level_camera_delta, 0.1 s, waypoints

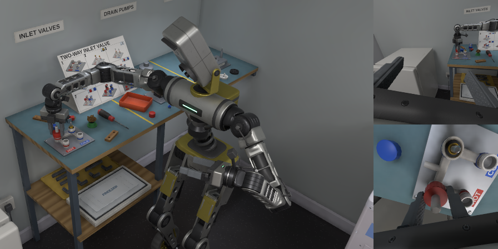R -489 1101 1471, 1 100 1, 99 -1 -15, 38. L 84 851 1008, -92 7 40, 39 34 86, 110. Base. Camera 1154, 5 57 82, 100 -8 0

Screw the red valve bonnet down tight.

R499500500500502500490 L500500500 B500500500
